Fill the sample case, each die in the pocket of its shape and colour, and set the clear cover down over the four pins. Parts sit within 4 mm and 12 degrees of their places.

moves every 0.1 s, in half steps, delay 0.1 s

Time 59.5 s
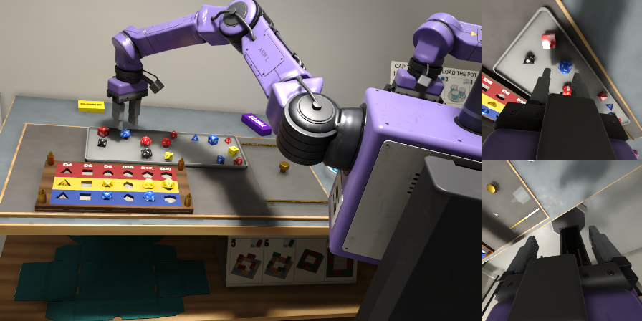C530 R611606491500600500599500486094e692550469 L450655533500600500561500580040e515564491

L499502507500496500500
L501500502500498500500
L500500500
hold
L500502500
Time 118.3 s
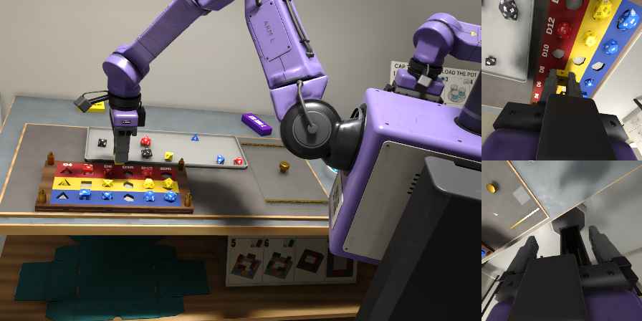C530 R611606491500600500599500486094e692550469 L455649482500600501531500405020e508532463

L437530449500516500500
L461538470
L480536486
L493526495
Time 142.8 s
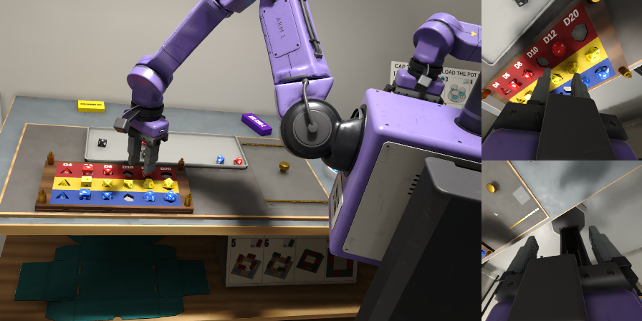C530 R611606491500600500599500485094e692550469 L472652484500600500585501448039e520530469

L607500594500390500500
L610500595501390497500e621526550
L610502595501390497500
L610502597501390497500
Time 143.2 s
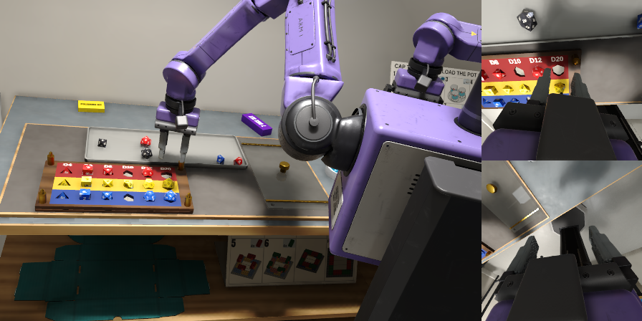C530 R611606491500600500599500485094e692550469 L488651498499600500600501505039e538532478

L609502598502388499500
L604506594502388499500
L595512585502392499500e586542516
L577520567502406499500e559538516
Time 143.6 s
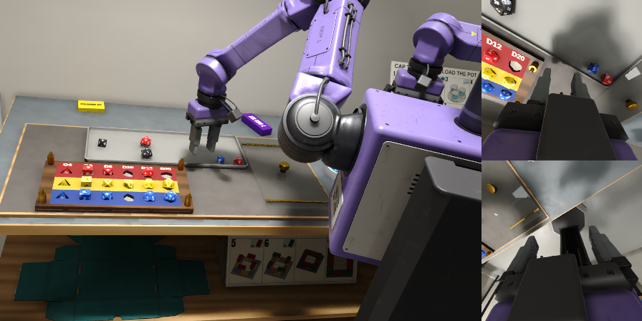C530 R611606491500600500599500486094e692550469 L505652513499600500579501561039e556538483

L555524549502426499500e526524512
L532520529502452499500e502510508
hold
hold
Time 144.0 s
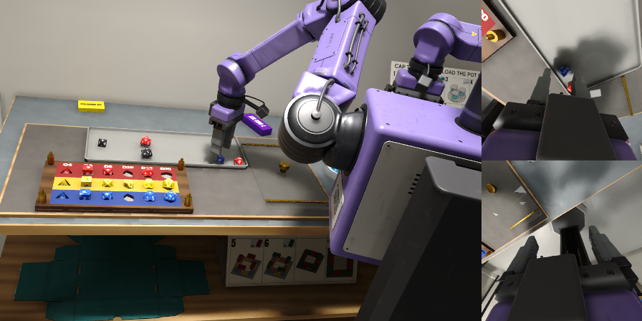C530 R612606491500600500599500485094e692550469 L515655522499600500545501589039e563542485

hold
hold
hold
L498510501
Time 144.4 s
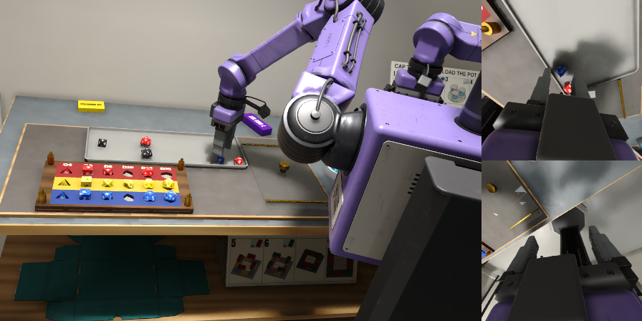C530 R611606491500600500599500486094e692550469 L516656523500600500541500591039e563542485

L498520501
L498530501
L500532500
L500528500
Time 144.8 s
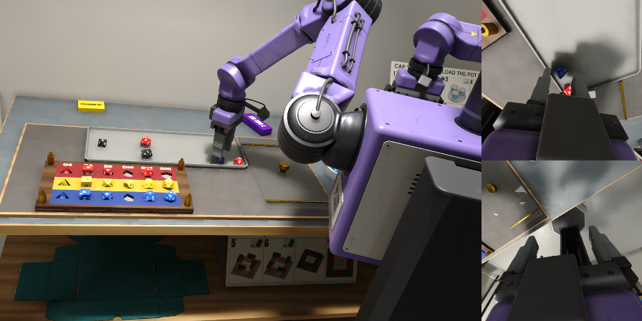C530 R611606491500600500599500486094e692550469 L516658523500600500541500591039e562543486

L500522500
hold
hold
hold
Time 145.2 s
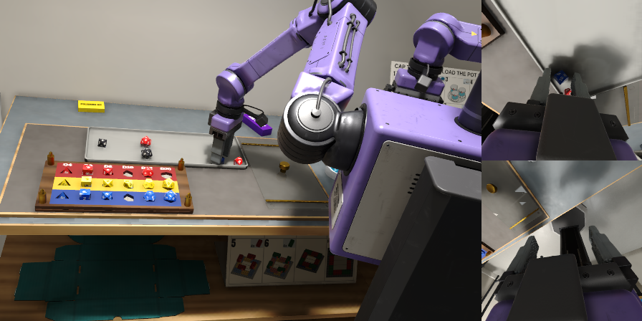C530 R611606491500600500599500485094e692550469 L515662523500600500541500591039e560545488

L500500500500500500484
hold
hold
hold
